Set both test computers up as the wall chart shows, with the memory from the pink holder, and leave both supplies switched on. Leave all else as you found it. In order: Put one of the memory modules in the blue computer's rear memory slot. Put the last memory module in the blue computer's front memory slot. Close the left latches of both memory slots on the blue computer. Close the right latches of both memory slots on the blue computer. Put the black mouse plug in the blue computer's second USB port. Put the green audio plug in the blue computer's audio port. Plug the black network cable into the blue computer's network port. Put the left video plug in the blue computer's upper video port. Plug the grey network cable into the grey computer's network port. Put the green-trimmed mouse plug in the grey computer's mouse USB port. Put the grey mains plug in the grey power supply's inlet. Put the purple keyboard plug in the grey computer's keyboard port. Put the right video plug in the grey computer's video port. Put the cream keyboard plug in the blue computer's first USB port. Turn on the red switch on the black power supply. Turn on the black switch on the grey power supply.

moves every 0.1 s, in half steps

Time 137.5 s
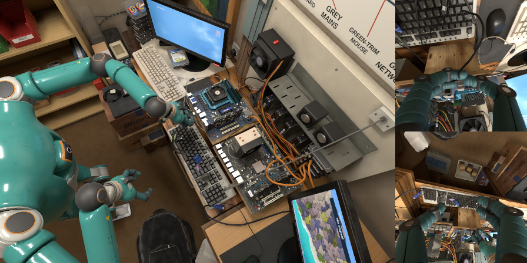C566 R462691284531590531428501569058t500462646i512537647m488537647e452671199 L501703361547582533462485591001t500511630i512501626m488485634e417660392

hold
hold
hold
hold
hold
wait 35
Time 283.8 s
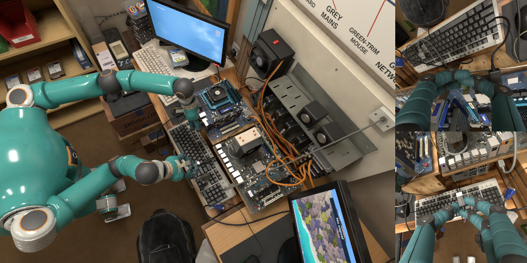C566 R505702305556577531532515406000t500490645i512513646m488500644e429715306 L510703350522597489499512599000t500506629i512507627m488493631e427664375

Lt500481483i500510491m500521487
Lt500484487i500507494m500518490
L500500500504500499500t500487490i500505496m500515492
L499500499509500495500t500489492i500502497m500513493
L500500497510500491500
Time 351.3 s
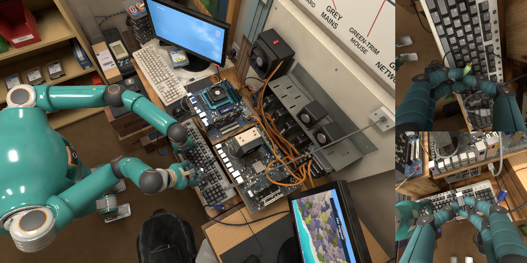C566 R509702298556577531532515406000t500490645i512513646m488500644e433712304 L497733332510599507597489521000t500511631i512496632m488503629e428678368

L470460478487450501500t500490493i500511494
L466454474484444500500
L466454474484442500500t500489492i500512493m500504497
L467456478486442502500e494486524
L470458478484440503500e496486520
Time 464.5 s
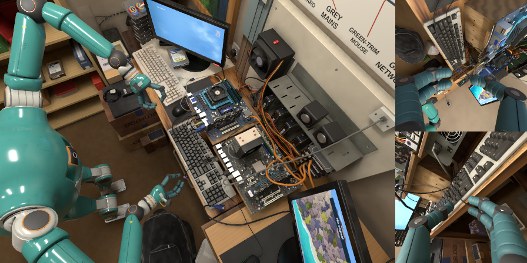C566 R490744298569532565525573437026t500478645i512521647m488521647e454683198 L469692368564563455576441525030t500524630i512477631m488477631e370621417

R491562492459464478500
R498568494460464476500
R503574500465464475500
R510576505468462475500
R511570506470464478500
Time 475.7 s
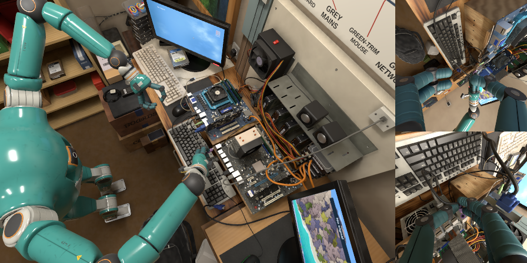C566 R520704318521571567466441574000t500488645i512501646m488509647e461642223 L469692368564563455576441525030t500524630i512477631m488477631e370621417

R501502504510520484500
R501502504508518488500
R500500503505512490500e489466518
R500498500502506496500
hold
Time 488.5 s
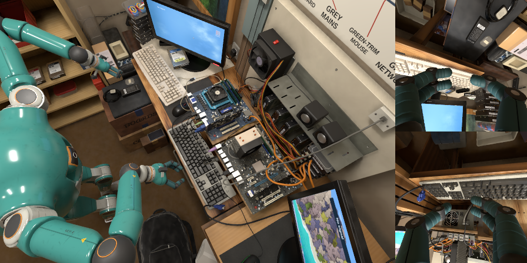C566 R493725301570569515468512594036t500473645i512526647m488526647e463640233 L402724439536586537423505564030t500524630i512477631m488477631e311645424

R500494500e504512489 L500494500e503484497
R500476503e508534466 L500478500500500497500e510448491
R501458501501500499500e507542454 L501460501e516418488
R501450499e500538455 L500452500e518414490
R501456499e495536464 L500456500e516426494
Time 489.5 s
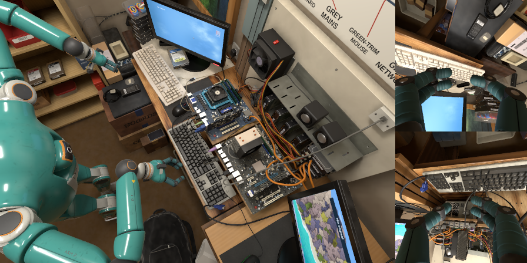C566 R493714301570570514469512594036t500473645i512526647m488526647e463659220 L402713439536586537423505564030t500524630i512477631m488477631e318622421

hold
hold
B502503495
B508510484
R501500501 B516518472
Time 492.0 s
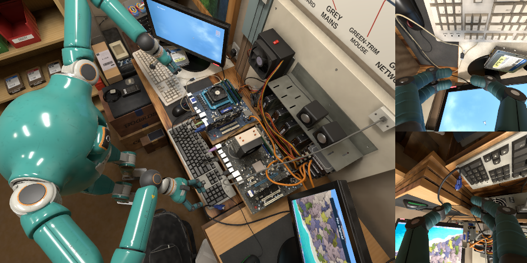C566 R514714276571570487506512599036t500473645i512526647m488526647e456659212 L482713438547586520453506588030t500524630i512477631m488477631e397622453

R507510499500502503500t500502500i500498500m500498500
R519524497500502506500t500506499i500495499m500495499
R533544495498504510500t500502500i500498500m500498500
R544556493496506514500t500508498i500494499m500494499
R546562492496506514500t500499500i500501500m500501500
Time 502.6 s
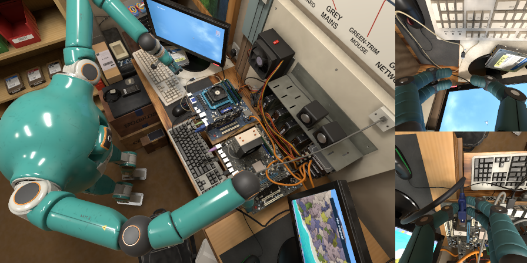C566 R549695272513599496452510587009t500489644i512515647m488515647e474647244 L483713438547586520453506588030t500524630i512477631m488477631e399622453

R501500501
R505500503501500501500
R508500503
R508502506501500501500
R511502506
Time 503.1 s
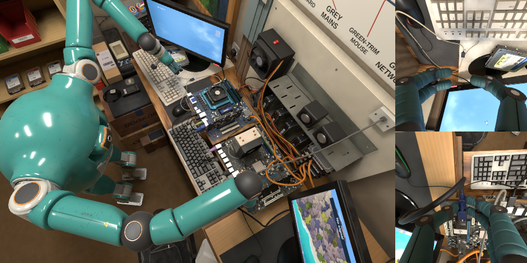C566 R551695272512599497452509587009t500489644i512515647m488515647e474647247 L483713438547586520453506588030t500524630i512477631m488477631e399622453

R511500506
R511498506
R511502506t500522488i500479490m500479490
R500500500t500525486i500477489m500476489
Rt500526485i500476488m500475488
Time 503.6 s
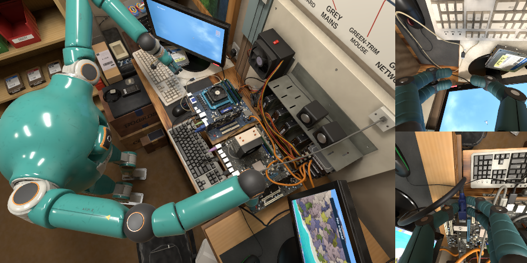C566 R552695273512599497452509587008t500490644i512515647m488515647e475647251 L483713438547586520453506588030t500524630i512477631m488477631e399622453

hold
hold
Ri500476489
R501502501
Rt500527484i500475488m500474487
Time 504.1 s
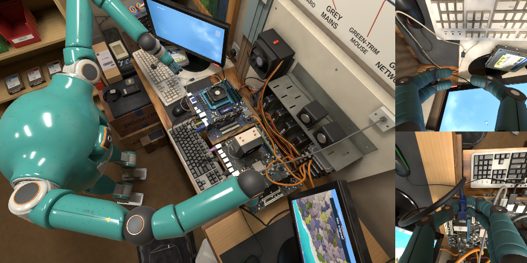C566 R552695273512599497452509587008t500490644i512515647m488515647e475647250 L483713438547586520453506588030t500524630i512477631m488477631e399622453

hold
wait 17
R503500503
R505500503
R508502506
R512502508
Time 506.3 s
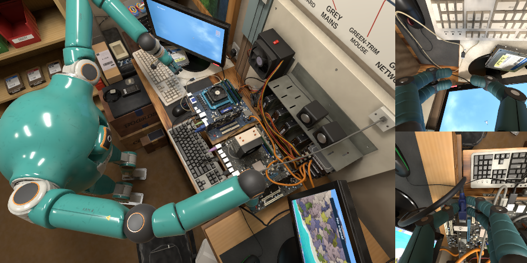C566 R552695273512599497452509587008t500490644i512515647m488515647e475647251 L483712438547586520453506588030t500524630i512477631m488477631e399622453

R515500508
R516500510
R504502502500500500500
R501502501
hold
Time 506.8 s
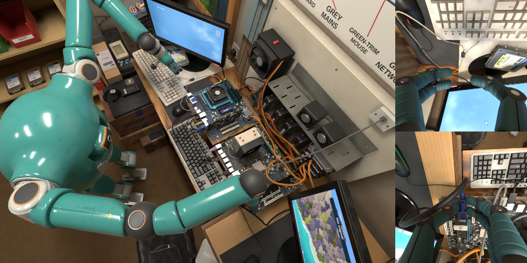C566 R552695273511599496452508587008t500490644i512515647m488515647e476647253 L483713438547586520453506588030t500524630i512477631m488477631e399622453

R504502502500498497500
hold
hold
hold
R500502503
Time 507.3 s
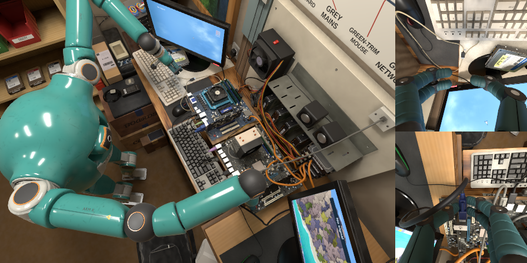C566 R552695273512599497452509587008t500490644i512515647m488515647e475647252 L483713438547586520453506588030t500524630i512477631m488477631e399622453

R496500501
R494500500501498499500
hold
hold
R499498501500500500500
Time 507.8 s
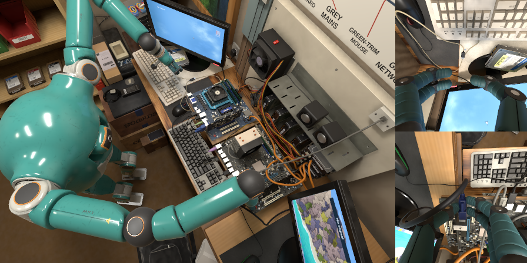C566 R552695273513599497452509587008t500490644i512515647m488515647e475647249 L483713438547586520453506588030t500524630i512477631m488477631e399622453

hold
hold
R497498500
R500500500500500500500
hold
hold
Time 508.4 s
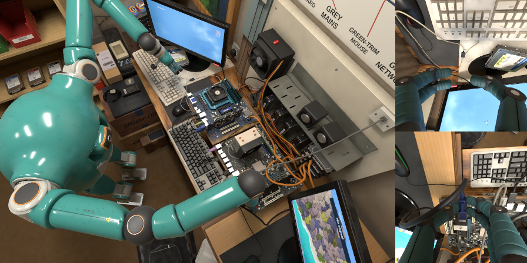C566 R552695273512599497452508588008t500490644i512515647m488515647e475647250 L483713438547586520453506588030t500524630i512477631m488477631e399622453

hold
Rt500525486i500477490m500476489
Rt500512495i500489496m500489496
Rt500499500i500501500m500501500
Rt500498500i500502500m500502500
Rt500497500i500503500m500503500
Rt500497500i500503500m500503500
R500500500t500493500i500505499m500504499
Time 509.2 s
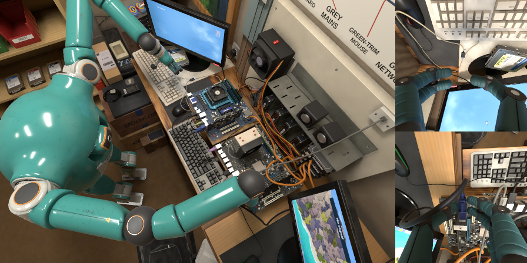C566 R552695273512599497452509587015t500486644i512519647m488519648e475647250 L483713438547586520453506588030t500524630i512477631m488477631e399622453

Rt500493501i500503500
Rt500494501i500501500
hold
hold
hold
R497496500t500499500m500499500 L507510499497500505500t500498500i500502500m500502500
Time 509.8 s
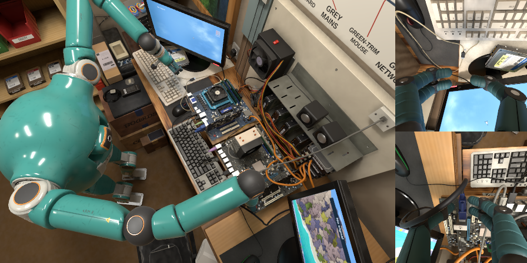C566 R552695273513599497452509587025t500479645i512521647m488522647e475647250 L483713438547586520453506588030t500524630i512477631m488477631e399622453

R493492498500498497500 L516524500493500514500
R496484498502498496500 L528542505490502522500
R497478500502498493500 L538556509488502529500
R497468503502500490500 L544570520485502537500
R496462501505500488500 L547576526482502540500
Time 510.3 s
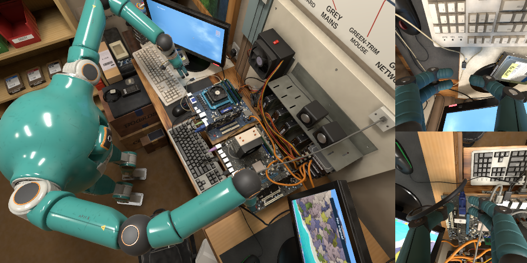C566 R551690273518598498452510587026t500478645i512521647m488521647e473645244 L491725440526596511453503588026t500522630i512479631m488479631e412641460

R493454504507498483500 L544572528484502536500
R488450505506498479500 L536558529488502529500
R477448504506500476500 L525542526493500519500
R461452505507498475500t500503500i500495500m500496500 L516526518496500511500
R443462505510496475500t500504500i500494500m500495500e453484419 L506512510
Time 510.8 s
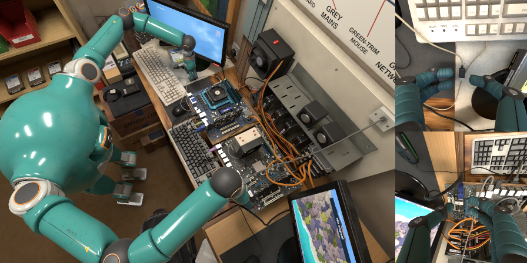C566 R548677275536593503453515587026t500478645i512521647m488521647e466641229 L499739446502600500453501588026t500522630i512479631m488479631e427663459

R430480506511494477500t500504500m500495500
R422504508510490475500t500504501m500496500 L500500500
R417530509507484472500t500507498i500493498m500494498
R417554509506476468500t500502500i500499500m500499500
R423568512505472463500
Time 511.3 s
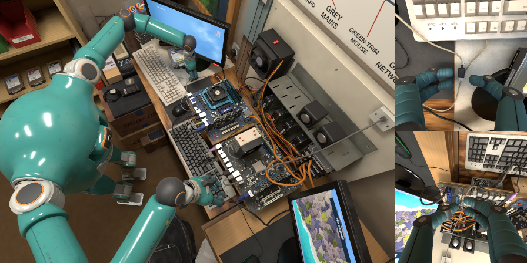C566 R526679277561578517448523583010t500486645i512512646m488513646e449643206 L500740447501600500454501589026t500522630i512479631m488479631e427663459

R433578514502470463500
R445584516499472463500
R462586517499474463500
R475586517499476463500
R485586516499480463500
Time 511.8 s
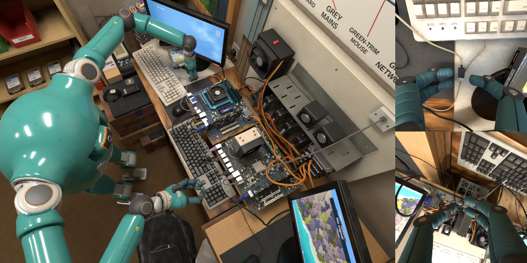C566 R514699281577555532441541570012t500485645i512514647m488514647e437658195 L500740447501600500453501589026t500522630i512479631m488479631e427663459

R490582516499482463500
R492574515499484466500
R492562512498486470500e482574500
R494544508497490479500
R497528505498494486500
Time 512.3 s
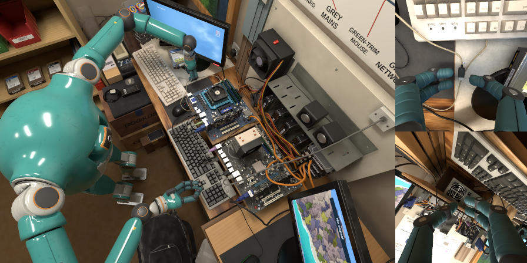C566 R511719285584532544446559560012t500485645i512514647m488514647e433679194 L500740447501600500453501589026t500522630i512479631m488479631e427663459

R500514503
hold
hold
L501508501501500501500
L503516503503500503500
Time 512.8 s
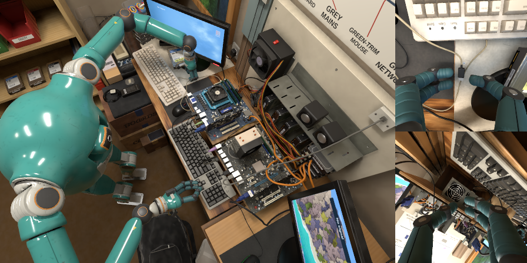C566 R511721286584529545448562559012t500485645i512514647m488514647e432682195 L500740447501600500453501589026t500522630i512479631m488479631e428664459

L505526503505500503500
L507534505505498503500
L505536503505500503500
L504532502504500502500
L503522500
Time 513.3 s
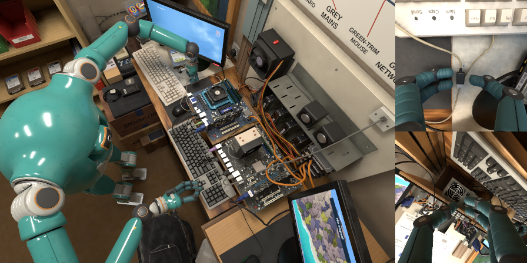C566 R511721286584529545448562559012t500485645i512514647m488514647e432682195 L501749448498600504453495588026t500522630i512479631m488479631e431670457

L500512500
L499504501
hold
L500500500
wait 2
L500504500
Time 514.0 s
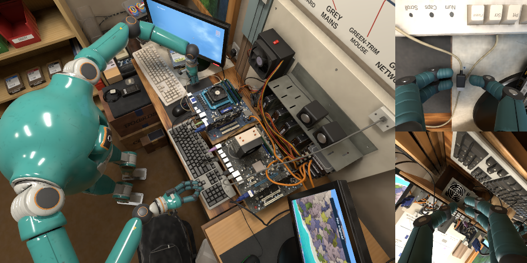C566 R511721286584529545448562559012t500485645i512514647m488514647e432681195 L501751448498600505453495588026t500522630i512479631m488479631e431671457

L499506499
L499508499
L500506500
L500506500
L500506500
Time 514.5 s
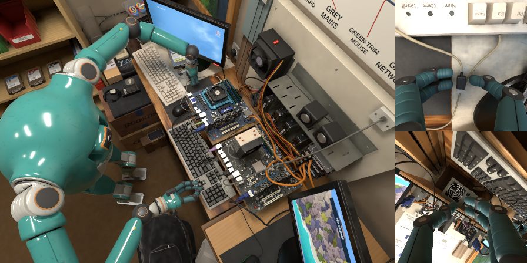C566 R511721286584529545448562559012t500485645i512514647m488514647e432681195 L501752447498600504453495588026t500522630i512479630m488479630e432671457

L500500500
hold
hold
hold
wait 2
Lt500497500i500504500m500504500
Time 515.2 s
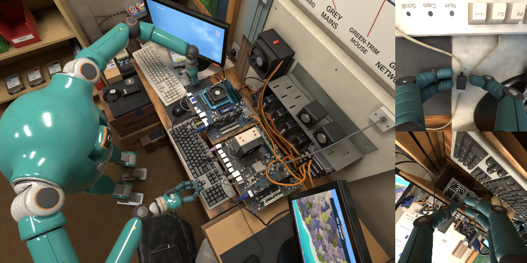C566 R511721286584529545448562559012t500485645i512514647m488514647e432682195 L501752447498600504453495588026t500522630i512479631m488479630e432671457

Lt500489500i500510500m500511500
Lt500495497i500505498m500505498
Lt500487491i500511494m500511494
L500500500t500480484i500517489m500517489
Lt500479486i500517490m500518489
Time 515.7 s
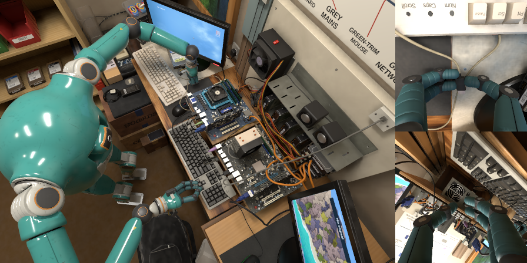C566 R511721286584529545448562559012t500485645i512514647m488514647e432682195 L501752447498600504453495588007t500512625i512490627m488486628e432671457

Lt500482489i500514492m500519490
Li500514493
Lt500483489m500521489
Lt500483490
Lt500484491i500513493m500520490
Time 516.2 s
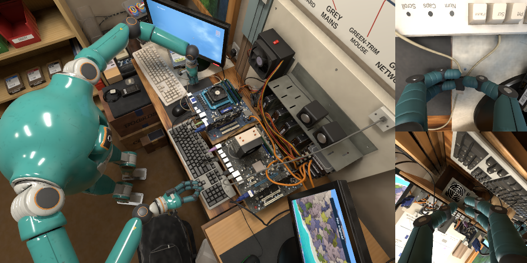C566 R511721286584529545448562559012t500485645i512514647m488514647e432681195 L501752447498600504453495588005t500510626i512492628m488485630e432671457

L500498500t500486492i500512494m500519490
Lt500487493i500511494m500517491
L499496499t500488494i500510495m500516492
L499490499t500490494i500509495m500515492
L499480499t500490495i500508495m500514493
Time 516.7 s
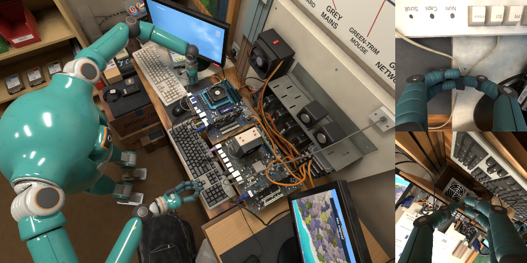C566 R511721286584529545448562559012t500485645i512514647m488514647e432682195 L501751447498600505453495588005t500511627i512491630m488485632e431671457

L497470497t500491496i500507496m500513494
L498466494t500492496
L498468494t500492496i500506496m500512494
L497476497t500492496
L499486499i500506496m500511494
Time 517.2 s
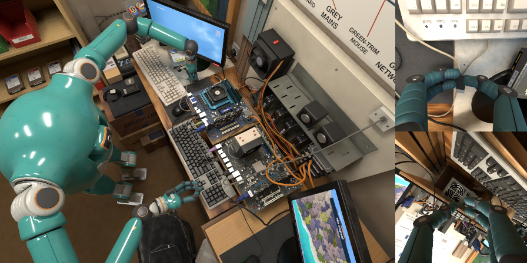C566 R511721286584529545448562559012t500485645i512514647m488514647e432681195 L500743446498600505453495588006t500511628i512491630m488486632e430666458

L500494497t500493497i500506497
hold
hold
hold
L496492496i500505497m500510495
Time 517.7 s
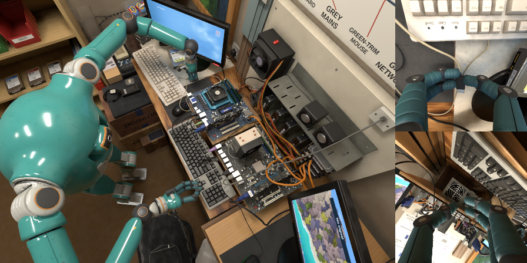C566 R511721286584529545448562559012t500485645i512514647m488514647e432682195 L500742446498600505453495588007t500512628i512491630m488486632e430666458

L491482487497502500500
L484468476496502498500
L480456465495502497500
L474444456495504497500
L472436450493504498500
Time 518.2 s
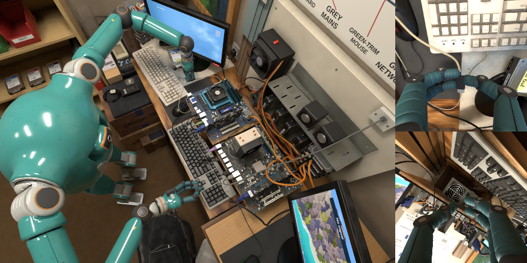C566 R511721286584529545448562559012t500485645i512514647m488514647e432682195 L495732438500600501455499589007t500512628i512490630m488486632e425659460

L471436446492504497500
L471438440490504495500
L471442434490504495500
L473444430492504497500
L475446423492504497500
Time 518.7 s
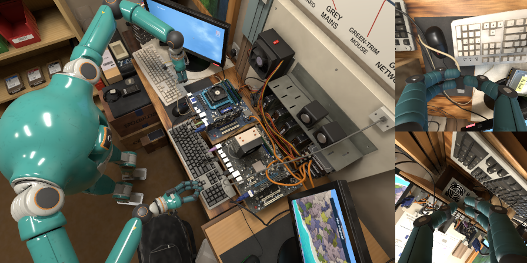C566 R511721286584529545448562559012t500485645i512514647m488514647e432682195 L487716421504600494459508591007t500512628i512490630m488486632e419648460

L475450418490504495500
L478456421490504495500
L483462424492504494500
L495472427493504495500
L506480428493504498500e547530490
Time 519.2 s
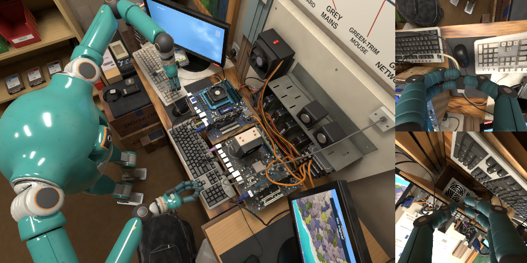C566 R511721286584529545448562559012t500485645i512514647m488514647e432682195 L482705401509599487462515591007t500512628i512490630m488486632e423649459

L515490433493504498500
L522498438495502497500
L523500445
L520500453496502498500
L514500464
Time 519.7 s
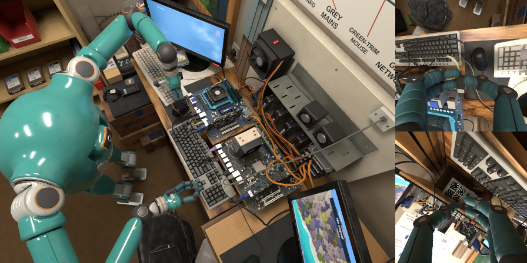C566 R511721286584529545448562559012t500485645i512514647m488514647e432682195 L487703383511598482465521591007t500512628i512490630m488486632e438658454

L509500476
L504500489499500499500
hold
hold
hold
